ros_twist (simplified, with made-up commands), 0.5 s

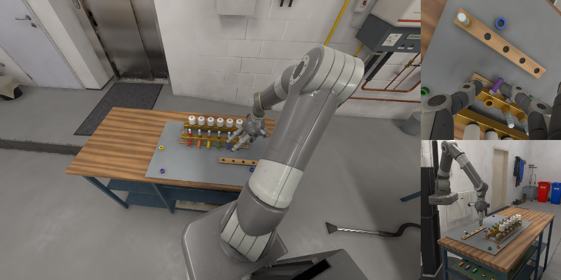R 471 -296 135, 1 7 -100, -3 100 7, 28, tips 0 -27 176, 30 122 160, 0 25 178, -30 122 160. Base. Head -22 51. Camera 11 128 861, 59 -24 -77, -38 -92 0

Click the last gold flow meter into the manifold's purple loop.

twist: {linear: {x: -0.201, y: -0.106, z: -0.048}, angular: {x: 0.00, y: 0.02, z: -0.14}}
gripper: {position: 0.029}
thumb: {thumb_x: 0.000, thumb_y: 0.000, thumb_z: 0.000}
index: {index_x: 0.000, index_y: -0.002, index_z: 0.002}
middle: {middle_x: 0.000, middle_y: 0.000, middle_z: 0.000}
ring: {ring_x: 0.000, ring_y: -0.002, ring_z: 0.002}
cmd_vel: {linear: {x: 0.000, y: 0.000}, angular: {z: 0.000}}
head: {pan: 0.00, tilt: 0.00}
